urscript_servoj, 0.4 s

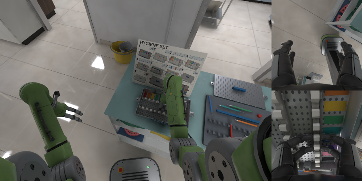R joints 5 2 12 92 132 131 150, 469 -229 867, 2 -1 -100, 92 -39 2, 15, tips 18 -16 129, 18 15 130, -18 16 130, -18 -15 130. L joints 25 -37 76 73 61 -149 126, 382 335 987, 0 0 -100, 0 -100 0, 126, tips 18 74 147, 18 -74 147, -18 -74 147, -18 74 147. Torso joints 808. Base. Head -6 57. Camera 102 -7 1641, 54 -5 -84, -10 -100 0
servoj([0.0790, 0.0300, 0.2023, 1.6123, 2.3023, 2.2928, 2.6247]) # right
rq_move(224) # right
set_thumb([0.018, -0.016, 0.129]) # right
set_index([0.018, 0.015, 0.130]) # right
set_middle([-0.018, 0.016, 0.130]) # right
set_ring([-0.018, -0.015, 0.130]) # right
servoj([0.4282, -0.6375, 1.3295, 1.2819, 1.0620, -2.5983, 2.2043]) # left
rq_move(0) # left
set_thumb([0.018, 0.074, 0.147]) # left
set_index([0.018, -0.074, 0.147]) # left
set_middle([-0.018, -0.074, 0.147]) # left
set_ring([-0.018, 0.074, 0.147]) # left
set_torso([0.808])
set_base([0.000, 0.000, 0.0000])
set_head([-0.0986, 0.9998])

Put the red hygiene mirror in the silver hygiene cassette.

servoj([0.0790, 0.0271, 0.2079, 1.6168, 2.2959, 2.3032, 2.6184]) # right
rq_move(215) # right
set_thumb([0.018, -0.018, 0.130]) # right
set_index([0.018, 0.018, 0.130]) # right
set_middle([-0.018, 0.018, 0.130]) # right
set_ring([-0.018, -0.018, 0.130]) # right
set_base([0.000, 0.000, 0.0003])
